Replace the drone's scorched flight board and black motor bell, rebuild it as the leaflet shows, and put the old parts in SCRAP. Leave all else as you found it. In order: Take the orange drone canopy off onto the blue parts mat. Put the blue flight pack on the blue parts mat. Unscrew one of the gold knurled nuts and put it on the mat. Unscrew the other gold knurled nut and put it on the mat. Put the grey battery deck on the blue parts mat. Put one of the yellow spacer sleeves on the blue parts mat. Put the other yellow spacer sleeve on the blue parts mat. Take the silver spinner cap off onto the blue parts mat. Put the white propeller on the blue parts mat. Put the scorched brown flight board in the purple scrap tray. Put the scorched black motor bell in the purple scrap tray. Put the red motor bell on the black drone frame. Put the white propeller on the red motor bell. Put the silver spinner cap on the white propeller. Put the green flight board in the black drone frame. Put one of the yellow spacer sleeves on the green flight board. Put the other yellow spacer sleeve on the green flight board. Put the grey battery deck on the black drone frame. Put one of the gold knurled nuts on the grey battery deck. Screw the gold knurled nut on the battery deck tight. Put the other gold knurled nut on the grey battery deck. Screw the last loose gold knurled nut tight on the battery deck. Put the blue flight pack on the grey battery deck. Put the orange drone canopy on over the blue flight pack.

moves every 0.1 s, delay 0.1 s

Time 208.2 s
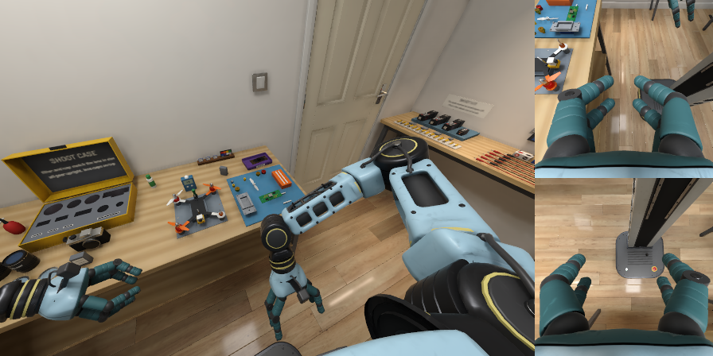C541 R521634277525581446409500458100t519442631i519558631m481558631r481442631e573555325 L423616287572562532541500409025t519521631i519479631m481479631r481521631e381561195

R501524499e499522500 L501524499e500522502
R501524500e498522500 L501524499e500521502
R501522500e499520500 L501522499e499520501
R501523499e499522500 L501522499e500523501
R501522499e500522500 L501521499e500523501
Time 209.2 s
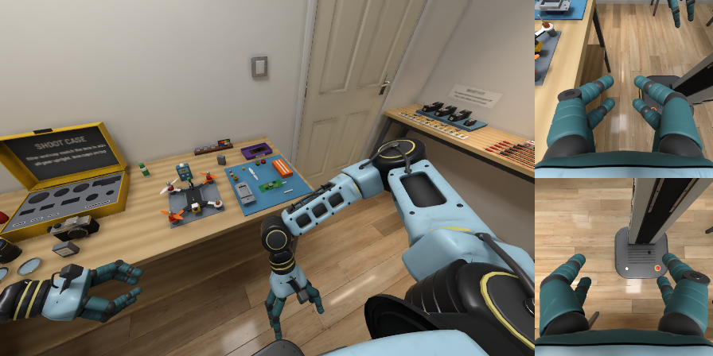C541 R521635277525581446409500458100t519442631i519558631m481558631r481442631e573555325 L423617287572562532541500409025t519521631i519479631m481479631r481521631e381562195

R501521500e500522500 L501521499e500522501
R501522500e500523500 L500521500e500523501
R501521500e500522500 L501521499e500523501
R501521499e500522500 L501521500e500522501
R500520499e499521500 L501520499e500521501
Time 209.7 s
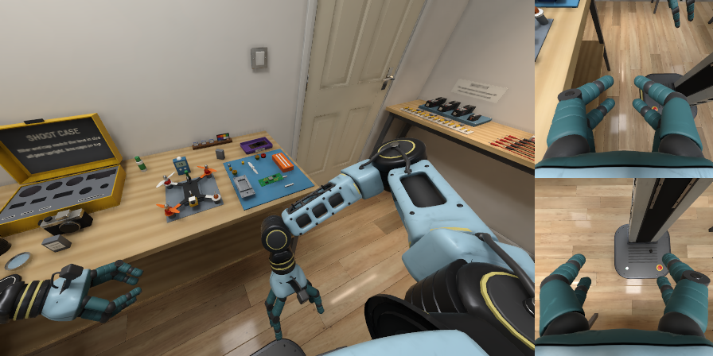C541 R521635277525581446409500458100t519442631i519558631m481558631r481442631e573555325 L423617287572562532541500409025t519521631i519479631m481479631r481521631e381561195

R500519499e499520500 L501519499e500520501
R501519500e499519500 L501518499e500520501
R501519499e500519500 L501518500e499520500
R501523499e500523500 L500522500e500524501
R501522499e500523500 L500522500e500523501
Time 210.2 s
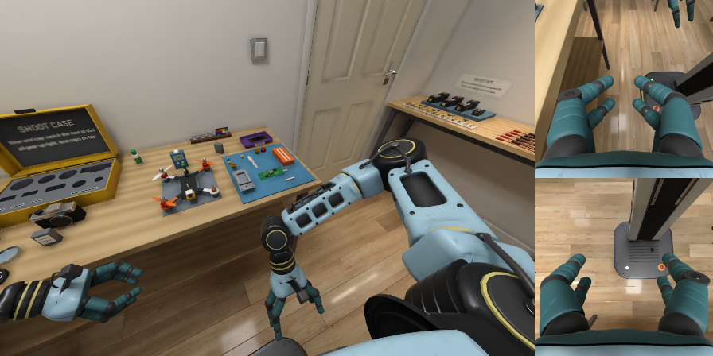C541 R521635277525581446409500458100t519442631i519558631m481558631r481442631e573555325 L423617287572562532541500409025t519521631i519479631m481479631r481521631e381561195

R501521500e500521500 L501521499e500522501
R501521500e500521500 L501521499e500521501
R501521500e499521500 L501521499e500521501
R500519499e500520500 L501518499e500520501
R500518499e500519500 L501517500e499519500
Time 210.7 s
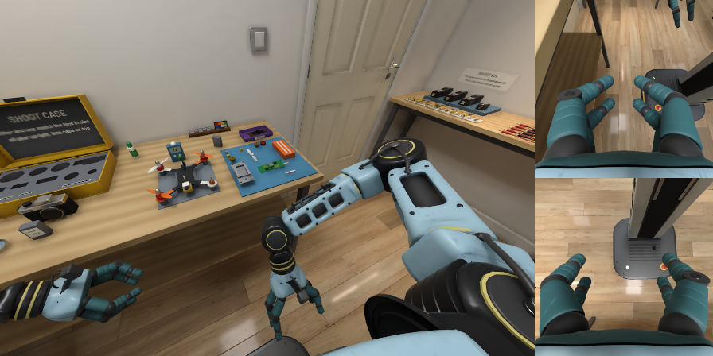C541 R521635277525581446409500458100t519442631i519558631m481558631r481442631e573555325 L423617287572562532541500409025t519521631i519479631m481479631r481521631e381561195

R501522499e500522500 L501521499e500523501
R501522500e500523500 L500522499e500524501
R501523500e500523500 L500523499e500524501
R500523500e500523500 L501522500e500523501
R501522499e499521500 L501521500e500522501
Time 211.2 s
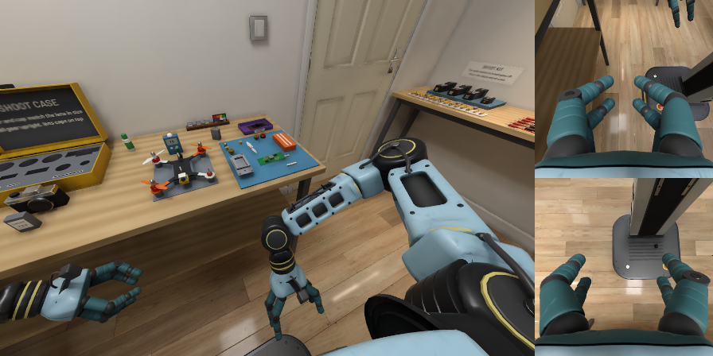C541 R521635277525581446409500458100t519442631i519558631m481558631r481442631e573555325 L423617287572562532541500409025t519521631i519479631m481479631r481521631e381561195

R501520499e500520500 L501519500e500521501
R501518499e500519500 L501518499e500520501
R500519500e500520500 L501520499e499520500
R500522500e500523500 L501523499e500523501
R501522500e500522500 L500521500e500523501
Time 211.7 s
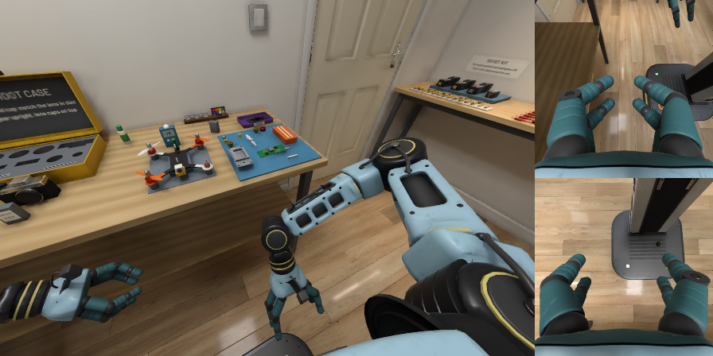C541 R521635277525581446409500458100t519442631i519558631m481558631r481442631e573555326 L423617287572562532541500409025t519521631i519479631m481479631r481521631e381561195

R501521499e500521500 L500520500e500522501
R501520499e500520500 L501519500e500521501
R501520499e500521500 L501520499e500521501
R500520500e500521500 L501520499e500521500
R500521500e500521500 L501521499e500521501
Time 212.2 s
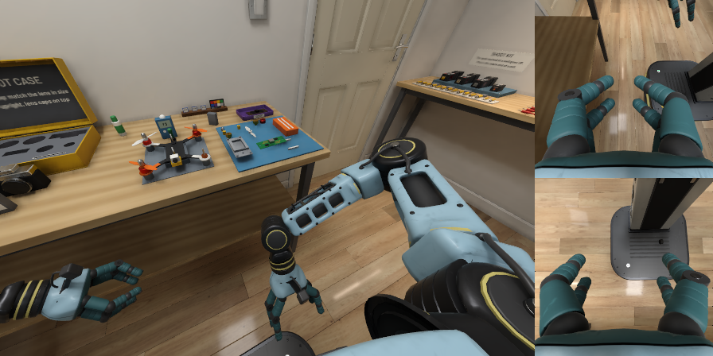C541 R521635277525581446409500458100t519442631i519558631m481558631r481442631e573555326 L423617287572562532541500409025t519521631i519479631m481479631r481521631e381561195

R500520500e499520500 L501519500e499520500
R501522500e500522500 L500522500e500523501
R501522499e500522500 L500521500e500523500
R501521499e500522500 L500521499e500522500
R501522500e500522500 L501521499e500522501
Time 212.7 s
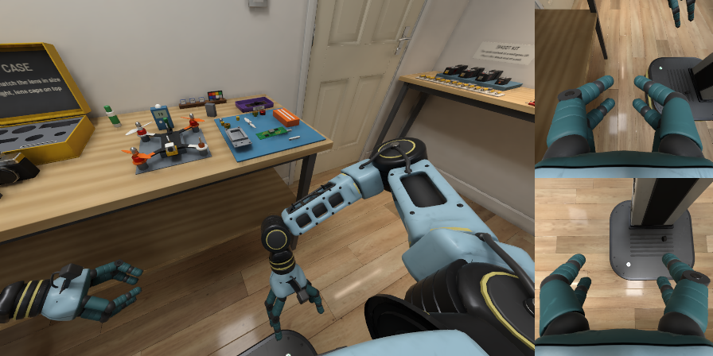C541 R521635277525581446409500458100t519442631i519558631m481558631r481442631e573555326 L423617287572562532541500409025t519521631i519479631m481479631r481521631e381561195

R501522500e500522500 L501522499e500522501
R500521500e500521500 L501520500e500522501
R500518499e500520500 L501518500e500520501
R500515499e500518500 L501515500e499518500
R501512499e501515500 L501512499e500517499
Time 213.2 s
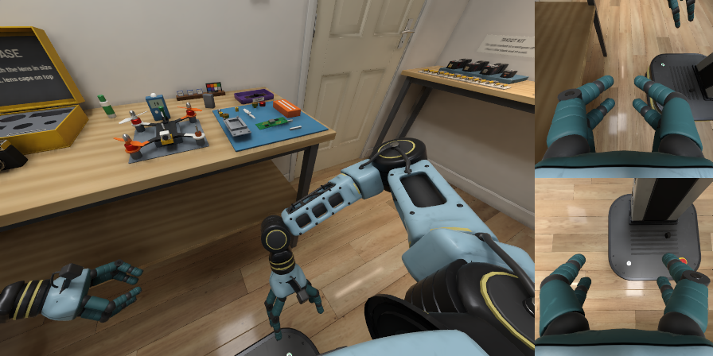C541 R521635277525581446409500458100t519442631i519558631m481558631r481442631e573555326 L423617287572562532541500409025t519521631i519479631m481479631r481521631e381561195

R501508500e501510500 L500508499e500513499
hold
R500502500
hold
hold
R498505494498493504500t500512500i500488500m500488500r500513500
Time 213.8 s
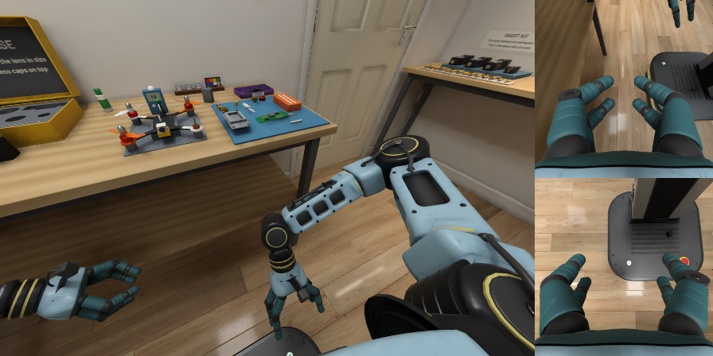C541 R521633277525581446409500458100t519442631i519558631m481558631r481442631e573555326 L423615287572562532541500409025t519521631i519479631m481479631r481521631e381561195

R495510488495486508500
R492514481493479513500t500512500i500488500m500488500r500512500
R491516478492475515500t500512500i500489500m500489500r500512500
R489517474491471518500t500512500i500488500m500488500r500512500
R488518472490468519500t500512500i500488500m500488500r500512500
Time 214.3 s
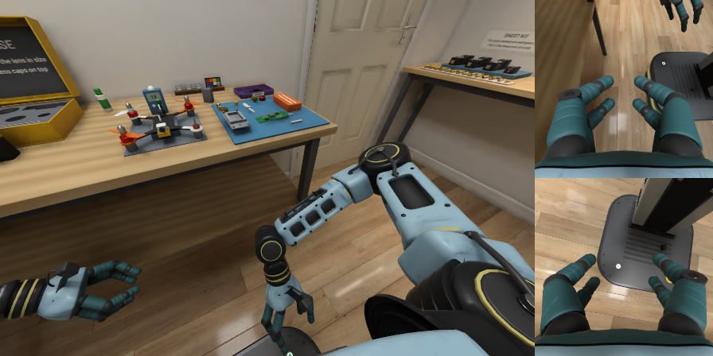C541 R518638271527580446424483437069t519458631i519544631m481543631r481458631e567559327 L423615287572562532541500409025t519521631i519479631m481479631r481521631e381561195

R487519469489465521500t500512500i500488500m500488500r500512500e466521500
R486519467489463522500t500507500i500488500m500488500r500511500
R485519465488461523500t500505500i500495500m500495500r500505500
R485519464488459524500t500503500i500495500m500495500r500504500
R484519463489458525500t500505499i500494499m500494499r500506499
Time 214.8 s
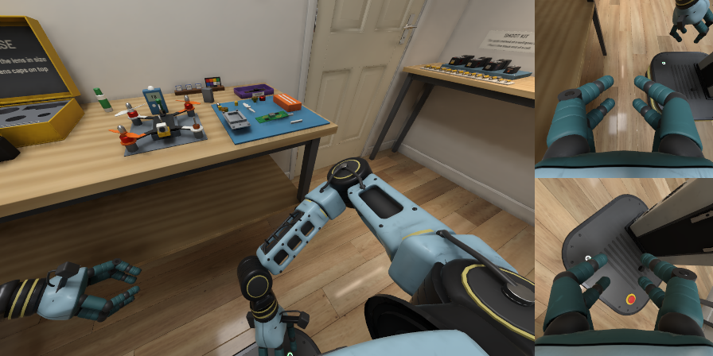C541 R512646257531580448478453414042t519472631i519529631m481529631r481472631e552569326 L423615287572562532541500409025t519521631i519479631m481479631r481521631e381561195

R484520463489457526500t500513497i500481495m500481495r500519495
R484522463489457527500t500505499i500492498m500492498r500508498e461521484
R484523462489457527500t500497501i500503501m500503501r500496501
R484525463490458528500
R485528463491458528500r500492502
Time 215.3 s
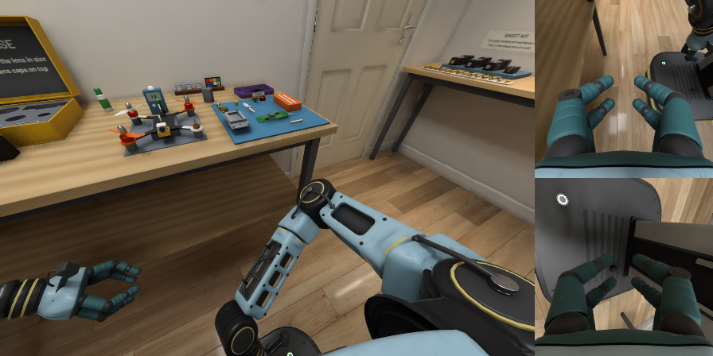C541 R504656241531584455552445434028t519477630i519521630m481521630r481479630e535580320 L423615287572562532541500409025t519521631i519479631m481479631r481521631e381561195

R486530464491460527500
R487532466491461526500
R487533468492464525500m500501500
R487534470492466525500
R488533473493469523500e491522474
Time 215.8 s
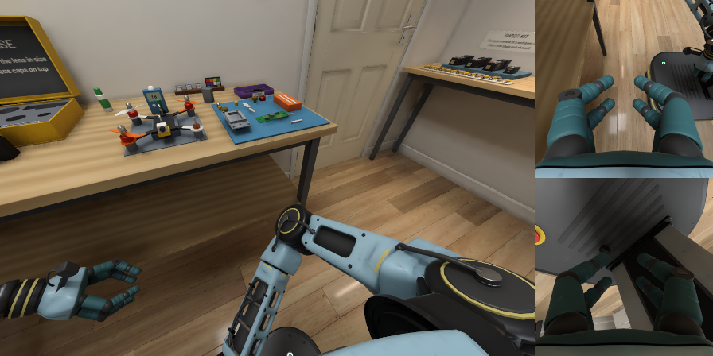C541 R498670225523588459594469487036t519474631i519526631m481526631r481474631e522590308 L423615287572562532541500409025t519521631i519479631m481479631r481521631e381561195

R490531476494472521500e502527475
R492529479495476518500e508527477
R494526483495480515500e506521481
R496517489497488510500
hold
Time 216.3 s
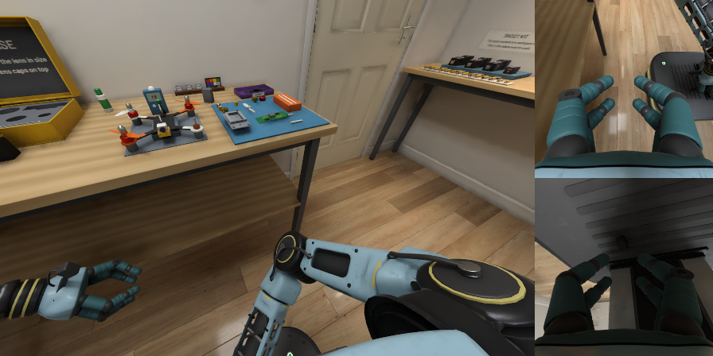C541 R493683215515590458596497527036t519474631i519526631m481526631r481474631e521600297 L423615287572562532541500409025t519521631i519479631m481479631r481521631e381561195

R500502499500499502500
hold
hold
R501500500500505500500
R501500500500510500500
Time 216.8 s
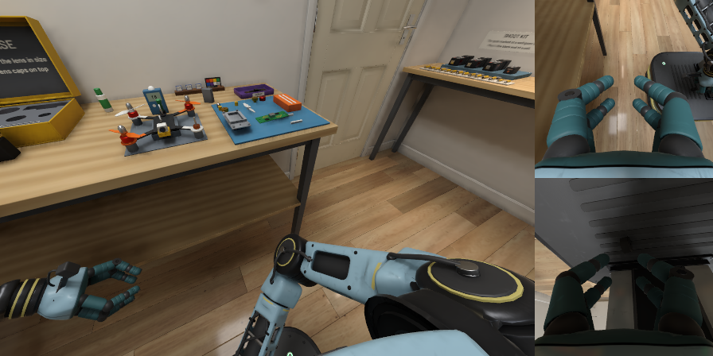C541 R493684215513590458595500530036t519474631i519526631m481526631r481474631e521601296 L423615287572562532541500409025t519521631i519479631m481479631r481521631e381561195

R501500500500514500500
R501500500500515500500
R501500500500515500500
R502500500500516500500
R502500499500517500500
